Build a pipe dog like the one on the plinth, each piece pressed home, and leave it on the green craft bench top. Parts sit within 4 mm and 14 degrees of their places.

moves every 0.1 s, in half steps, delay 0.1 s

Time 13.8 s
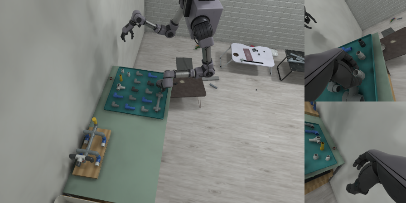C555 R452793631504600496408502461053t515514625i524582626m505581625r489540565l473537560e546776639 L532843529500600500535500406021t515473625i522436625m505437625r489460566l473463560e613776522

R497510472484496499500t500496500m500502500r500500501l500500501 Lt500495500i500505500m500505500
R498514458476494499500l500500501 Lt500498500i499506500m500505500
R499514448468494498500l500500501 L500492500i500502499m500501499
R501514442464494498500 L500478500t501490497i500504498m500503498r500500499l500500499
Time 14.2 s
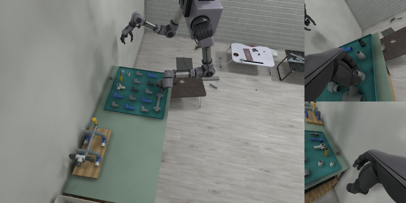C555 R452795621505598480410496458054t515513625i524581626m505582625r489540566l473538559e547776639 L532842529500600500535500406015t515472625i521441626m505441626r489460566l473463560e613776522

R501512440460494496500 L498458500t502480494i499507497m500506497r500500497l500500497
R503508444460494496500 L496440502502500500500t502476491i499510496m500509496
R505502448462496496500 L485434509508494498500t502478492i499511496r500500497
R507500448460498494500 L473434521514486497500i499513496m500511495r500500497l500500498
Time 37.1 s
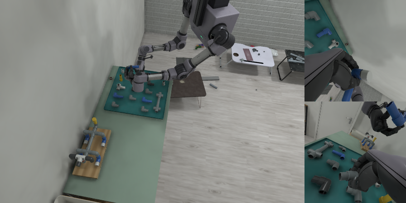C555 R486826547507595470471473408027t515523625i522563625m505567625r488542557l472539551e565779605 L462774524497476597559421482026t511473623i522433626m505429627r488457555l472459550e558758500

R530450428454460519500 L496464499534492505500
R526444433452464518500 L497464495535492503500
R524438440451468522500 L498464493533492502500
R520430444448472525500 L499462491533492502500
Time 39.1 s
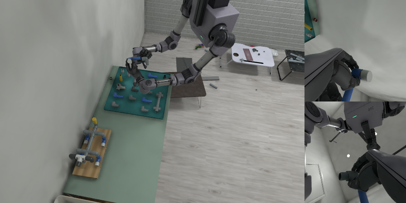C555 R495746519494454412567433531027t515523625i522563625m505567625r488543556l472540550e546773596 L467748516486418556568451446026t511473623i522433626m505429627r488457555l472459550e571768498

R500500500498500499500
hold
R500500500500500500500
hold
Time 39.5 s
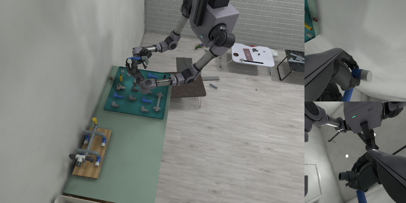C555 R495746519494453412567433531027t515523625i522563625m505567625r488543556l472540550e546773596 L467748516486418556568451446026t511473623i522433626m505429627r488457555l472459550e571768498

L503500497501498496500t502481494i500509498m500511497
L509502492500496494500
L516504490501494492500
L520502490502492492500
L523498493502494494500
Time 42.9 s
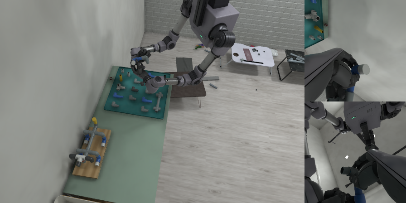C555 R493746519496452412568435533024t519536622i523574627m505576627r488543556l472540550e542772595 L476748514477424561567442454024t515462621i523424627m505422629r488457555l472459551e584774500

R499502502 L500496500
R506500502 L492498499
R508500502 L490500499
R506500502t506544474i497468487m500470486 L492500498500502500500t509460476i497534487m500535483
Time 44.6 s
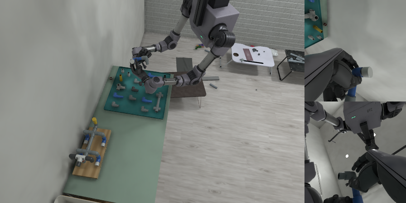C555 R494747521494453412567433531030t516525623i522569626m505572626r488543556l472540550e545773597 L475748514478424562566442452026t517471623i522431626m505429627r488457555l472459550e581773499

R503516530t499490501i501510499m500510499r500497507l501498506 L497520489490494497500t501488497i499510498m500509498
R501514528t499489500i501510499m500510499r500499506l500499505 L497536478485490495500t501488497
R502510520t500489500i501511500m500511500r500500505l500500504 L496558461475484492500i499509498
R501506511t500489500i501511500m500511500 L494576448463478490500t501488497m500508498
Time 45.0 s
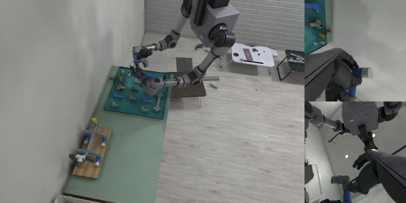C555 R495750527494453412567433531054t515514624i524580625m505584625r489539564l473538557e546774602 L474754510473431567567437461027t516473624i522432626m505430627r488457555l472459550e582773498

Rt500491500i501509500m500509500 L499588430456474488500t501485496i499509498
Rm500504500 L504594417449472488500t501484495m500509497
Ri500502500m500501500 L511594409447474489500t501482495i499510498
Rm500498500 L516590404443474488500
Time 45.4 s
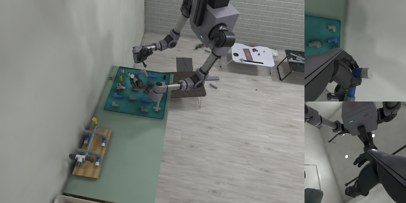C555 R495751528494453412567433531074t515503624i525591625m505594625r489540566l473538559e546774603 L474777492452464580564423504026t515472624i522432626m505429627r488457555l472459550e589774491

Rm500497500 L521580402443476488500t502482494
L527576397442480490500
L533574397442484490500
L539574399440488489500
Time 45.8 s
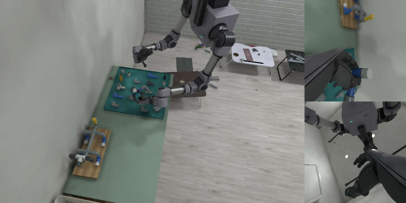C555 R495751528494453412567433531073t515503624i525591625m505591625r489540566l473538559e546774603 L478793473440498580556427540026t514472623i522432627m505429627r488457555l472459550e594775486

L544572403439492488500
L549570407439496488500
L554568410439502487500
L556564413440506485500
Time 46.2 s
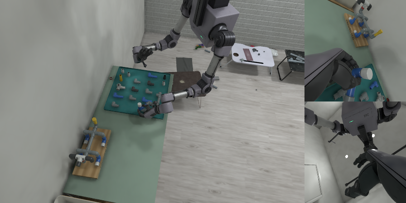C555 R495751528494453412567433531073t515503624i525591625m505591625r489540566l473538559e546774603 L488810452438537569549449571026t514472623i522432627m505429627r488457555l472459550e599774481

L560560412439508482500
L562554413439510480500
L565546416442512479500
L567540417442514477500
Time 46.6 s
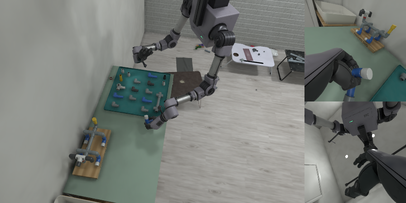C555 R495751528494453412567433531073t515503624i525591625m505591625r489540566l473538559e546774603 L504825430452575546550480584026t514472623i522432627m505429627r488457555l472459550e606774476

L566534419443516475500
L565528422445518474500
L565522422447522474500
L566518425448522473500
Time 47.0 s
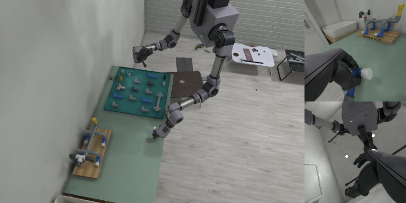C555 R495751528494453412567433531073t515503624i525591625m505591625r489540566l473538559e546774603 L517831414470594519558502581026t514472623i522432627m505429627r488457555l472459550e609773474

L563512430450522471500
L556508436455522471500
L549504447462520475500
L538500460471516480500
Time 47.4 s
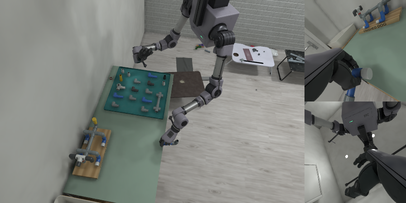C555 R495751528494453412567433531073t515503624i525591625m505591625r489540566l473538559e546774603 L531834398492599488573514567026t514472623i522432627m505429627r488457555l472459550e614772470

L526498473480510485500
L514498483489506490500
L507500492493504496500
hold
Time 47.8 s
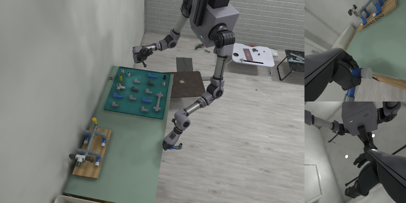C555 R495751528494453412567433531073t515503624i525591625m505591625r489540566l473538559e546774603 L536834392500597475579515559026t514472623i522432627m505429627r488457555l472459550e616771469

hold
hold
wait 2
B502502498
B509509491
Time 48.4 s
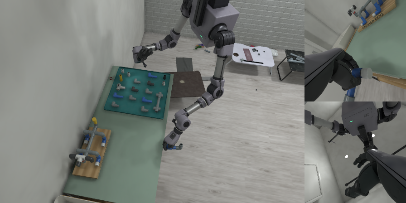C555 R495751528494453412567433531073t515503624i525591625m505591625r489540566l473538559e546774603 L537834392500597475580516559026t514472623i522432627m505429627r488457555l472459550e616771469

B519519482
B528528473
B536535467
B542541461
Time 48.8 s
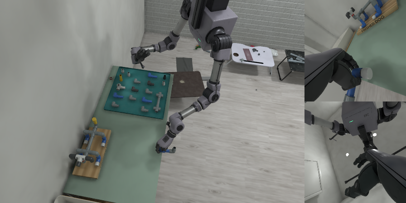C555 R486751522487453413569433526073t515503624i525591625m505591625r489540566l473538559e542774593 L517834384498597475584516552026t514472623i522432627m505429627r488457555l472459550e602771454

B544543459
B544544458
B541540461
B537536465
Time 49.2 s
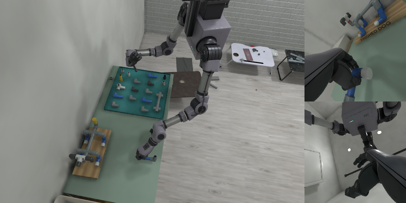C555 R472751514478453415572433518073t515503624i525591625m505591625r489540566l473538559e537774580 L488834372495597475589516543026t514472623i522432627m505429627r488457555l472459550e583771437

B530530471
B521521480
B511511489
hold
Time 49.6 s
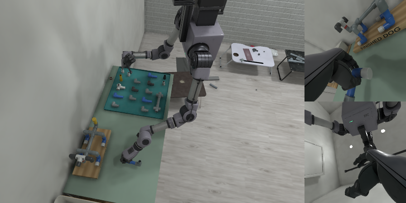C555 R461751509471453417573433513073t515503624i525591625m505591625r489540566l473538559e530774568 L466833367493597475592516536026t514472623i522432627m505429627r488457555l472459550e563771421

hold
hold
hold
hold
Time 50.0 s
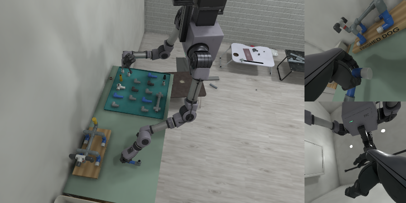C555 R461751510471453417573433513073t515503624i525591625m505591625r489540566l473538559e530774569 L466834368493597476592516536026t514472623i522432627m505429627r488457555l472459550e563771421

L500500500t501483495
hold
hold
hold
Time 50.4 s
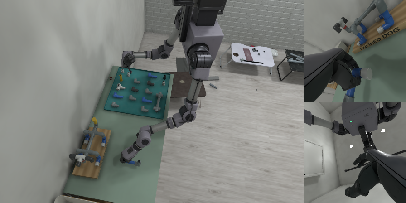C555 R461751510471453417573433513073t515503624i525591625m505591625r489540566l473538559e530774569 L466834368493597476592516536026t514472623i522432627m505429627r488457555l472459550e563771421

hold
L500506500
L500512498
L500522498
L500530498
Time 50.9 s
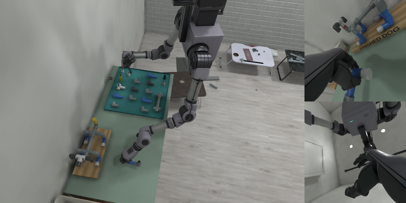C555 R461751510471453417573433513073t515503624i525591625m505591625r489540566l473538559e530774569 L466836367493597476592516536026t514472623i522432626m505429627r488457555l472459550e562771422

L498534500
L500536500
L500528500
L500516500
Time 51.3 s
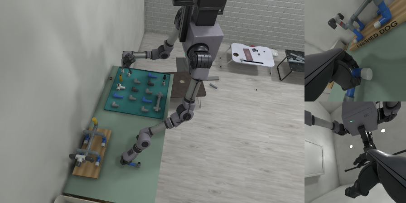C555 R461751510471453417573433513073t515503624i525591625m505591625r489540566l473538559e530774569 L466842367493597476592516536026t514472623i522432626m505429627r488457555l472459550e558771424

L500506500
hold
hold
L500502498502500498500
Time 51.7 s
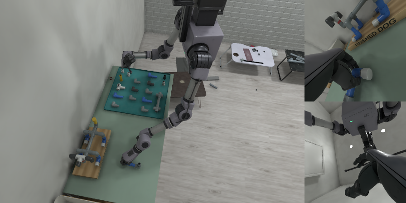C555 R461751510471453417573433513073t515503624i525591625m505591625r489540566l473538559e530774569 L466845367493597476592516536026t514472623i522432626m505429627r488457555l472459550e557771425

L498508498506502496500
L498514496508504494500
L498516496510506495500
L498514498510504497500
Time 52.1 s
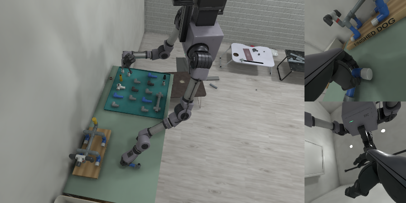C555 R461751510471453417573433513073t515503624i525591625m505591625r489540566l473538559e530774569 L466846367495598479593512535026t514472623i522432626m505429627r488457555l472459550e555771424

L496508500506504496500
L498504502504502498500
hold
hold
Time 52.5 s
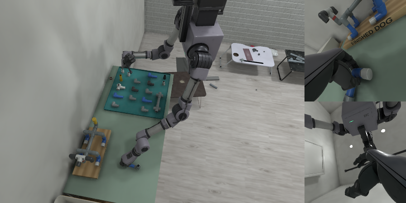C555 R461751510471453417573433513073t515503624i525591625m505591625r489540566l473538559e530774569 L466849367496599485594508533026t513472623i522432626m505429627r488457555l472459550e551769422

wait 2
Lt501491498i500505499m500505499
R500500498 Lt501500500i500500501m500501500
Lt500501500i500499500m500499500
R500500500
R500500502 L500498500t500500499i500499499m500499499
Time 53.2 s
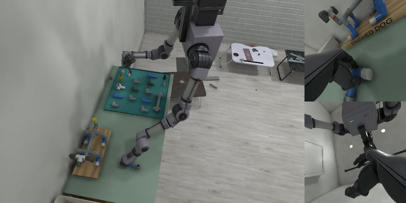C555 R461751509471453417573433513073t515503624i525591625m505591625r489540566l473538559e530774569 L466848367497599485594508533029t514474624i522431627m505428628r488457555l472459550e551769422

L500492500t500501500i500499500m500499500
L502474502t500505500i501495499m500495499r500500501
L500456506t501510501i501490499m500493499r500502505l500501504
L497446524500502498500t501514501i501489499m500493498r500503506
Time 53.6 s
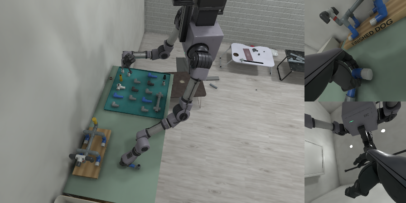C555 R461751510471453417573433513073t515503624i525591625m505591625r489540566l473538559e530774569 L466845368497599485594508533035t513477623i523428626m505424627r488457556l472460550e556770421

L492442548502506498500i501491500m500494499r500503507l500501504
L486452579506512496500t501506500m500497499r500501506l500501504
L481464601508516494500t501501500i500499500m500499500l500501504
L478468623510520495500l500501504
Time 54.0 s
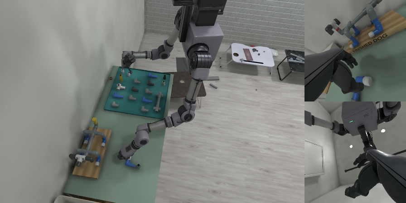C555 R461751510471453417573433513073t515503624i525591625m505591625r489540566l473538559e530774569 L464834380498599487596506527056t515489624i524418626m505418625r489460564l473461556e561772424

L479466633510524495500r500500501l500501503
L485462633510526497500
L489456630510526497500
L496454618510524497500
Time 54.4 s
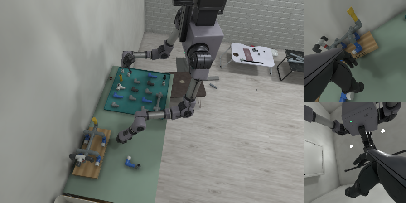C555 R461751510471453417573433513073t515503624i525591625m505591625r489540566l473538559e530774569 L460827405499600493599502513055t515488624i524418626m505418625r489460566l473462559e562776434

L499456598508520498500
L502464568506516498500
L502478542506510498500
L499490518
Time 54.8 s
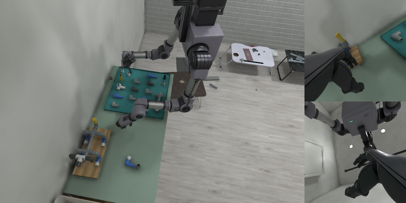C555 R461751510471453417573433513073t515503624i525591625m505591625r489540566l473538559e530774569 L460818426500600498600500498055t515488624i524418626m505418625r489460566l473462560e562778445

hold
L500500500
hold
B500499499
B499495493
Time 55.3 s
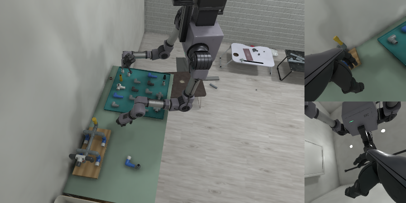C555 R461751510471453417573433513073t515503624i525591625m505591625r489540566l473538559e530774569 L460816428500600500600500496055t515488624i524418626m505418625r489460566l473462560e561778446

B498488482
B496480469
B495471456
B493465446
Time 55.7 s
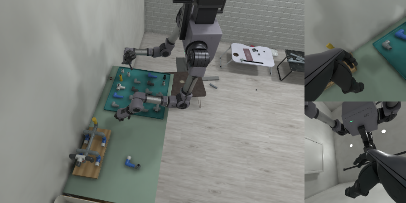C555 R462751523466453419574433508073t515503624i525591625m505591625r489540566l473538559e533774576 L455816442500600500599500490055t515488624i524418626m505418625r489460566l473462560e558778451

B492459438
B490454430
B490452425
B489451423
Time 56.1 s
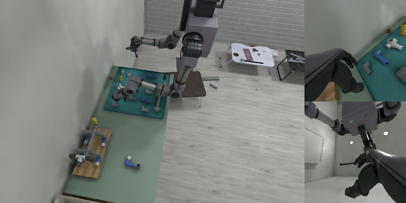C555 R468751564451453427574433493073t515503624i525591625m505591625r489540566l473538559e547774600 L446816486501600500596500471055t515488624i524418626m505418625r489460566l473462560e549778473

B489450423
B490453428
B491457433
B492462440
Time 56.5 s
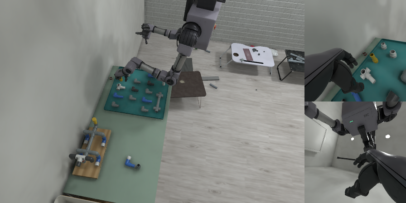C555 R487751613434453441570433475073t515503624i525591625m505591625r489540566l473538559e576774631 L446817543501600500585499448055t515488624i524418626m505418625r489460566l473462560e543778509

B493467449
B495474460
B497482472
B498491485
